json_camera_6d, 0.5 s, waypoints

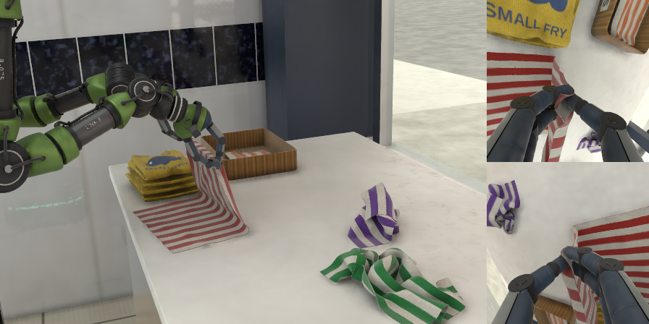R -66 -3 1474, 46 80 39, -85 52 -5, 0, tips 0 -5 146, 12 3 146, -12 6 147. L -164 -75 1715, 44 78 45, 76 -59 27, 0, tips 0 3 145, 12 -4 146, -12 -4 148. Base. Camera 644, -5 -95 -30
{"right": {"position": [-0.066, -0.003, 1.474], "rotation": [0.243, 0.309, -0.920, -0.852, 0.521, -0.050], "gripper": 0.000, "thumb": [0.000, -0.005, 0.146], "index": [0.012, 0.003, 0.146], "middle": [-0.012, 0.006, 0.147]}, "left": {"position": [-0.164, -0.075, 1.715], "rotation": [-0.472, -0.221, 0.854, 0.763, -0.588, 0.269], "gripper": 0.000, "thumb": [0.000, 0.003, 0.145], "index": [0.012, -0.004, 0.146], "middle": [-0.012, -0.004, 0.148]}, "base": [0.000, 0.000, 0.000]}

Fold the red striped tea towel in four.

{"right": {"position": [-0.055, -0.003, 1.478], "rotation": [0.242, 0.310, -0.919, -0.862, 0.504, -0.057], "gripper": 0.000, "thumb": [0.000, 0.020, 0.130], "index": [0.012, -0.016, 0.136], "middle": [-0.012, -0.015, 0.136]}, "left": {"position": [-0.153, -0.075, 1.720], "rotation": [-0.472, -0.221, 0.853, 0.769, -0.577, 0.276], "gripper": 0.000, "thumb": [0.000, -0.022, 0.130], "index": [0.012, 0.014, 0.137], "middle": [-0.012, 0.018, 0.136]}, "base": [0.000, 0.000, 0.000]}
